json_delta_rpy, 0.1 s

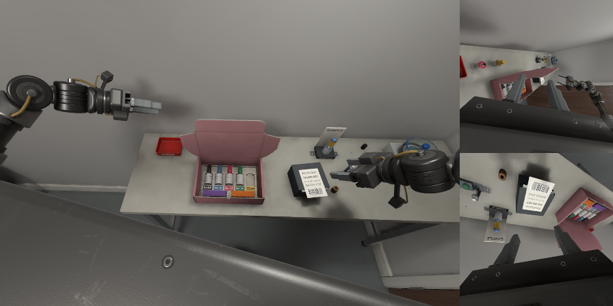R 496 -241 233, 36 44 -82, -77 64 0, 70. L 499 357 331, 45 -78 -43, -25 -57 78, 44. Base. Head 15 58. Camera 118 19 793, 52 14 -84, 26 -97 0

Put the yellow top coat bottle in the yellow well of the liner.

{}
